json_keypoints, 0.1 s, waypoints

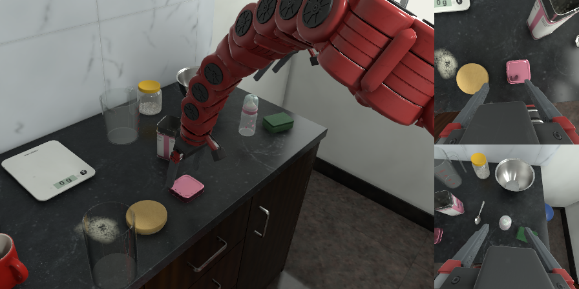R 690 -208 239, 50 -4 -87, -6 -100 1, 80. L 645 189 100, 23 -2 -97, 0 -100 2, 80. Camera 127 736 735, 50 -65 -58, -75 -65 8
{"right": {"points": [629.7, -203.4, 343.4, 692.6, -157.8, 239.2, 686.6, -257.6, 239.8]}, "left": {"points": [616.8, 191.9, 216.6, 644.8, 139.2, 101.2, 644.6, 239.1, 98.8]}}

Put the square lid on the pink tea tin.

{"right": {"points": [627.3, -202.8, 344.4, 690.3, -156.7, 240.4, 684.4, -256.5, 240.7]}, "left": {"points": [613.6, 190.9, 216.7, 641.8, 138.7, 101.0, 641.7, 238.6, 99.0]}}
